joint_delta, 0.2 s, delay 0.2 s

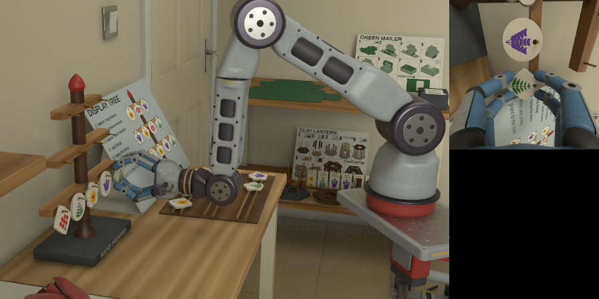R joints 15 53 124 19 -88 -2, 909 -244 121, 84 -55 1, -1 2 100, 31, tips 19 -23 146, 18 24 146, -18 24 146, -18 -24 146. Torso joints 385. Base. Camera 1152 1109 614, -33 -89 -30, -94 34 2

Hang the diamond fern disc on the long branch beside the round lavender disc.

R501501495498505498485t500507498i501489497m501490497r501511497 B500500500
